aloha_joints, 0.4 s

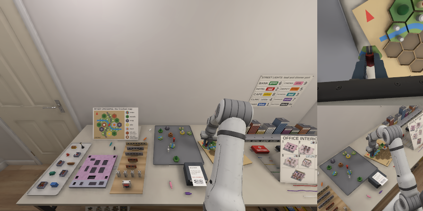R joints 23 42 96 1 42 -13, 589 -223 85, 0 0 -100, -17 -98 -1, 15. Torso joints 493. Base. Camera 14 150 770, 87 0 -50, 0 -100 0
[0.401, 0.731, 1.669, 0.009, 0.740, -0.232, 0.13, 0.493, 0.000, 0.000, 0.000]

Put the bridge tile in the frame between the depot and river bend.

[0.546, 0.820, 1.493, 0.000, 0.824, -0.268, 0.00, 0.493, 0.000, 0.000, 0.000]
